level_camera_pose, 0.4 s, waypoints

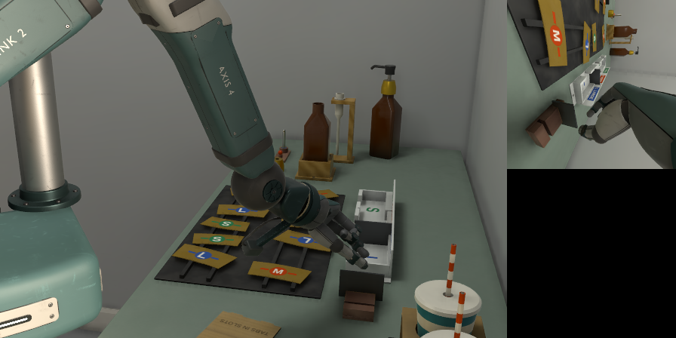R 170 449 878, 72 68 -16, 22 0 98, 11, tips 16 29 124, 15 65 126, 7 44 74. Base. Camera 526, 0 33 95, 100 0 0
R543612469572568484522500598011t500500500i500500500m500500500 B500500500

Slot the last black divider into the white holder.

R544621469573567483522501598011m500500499 B501500500
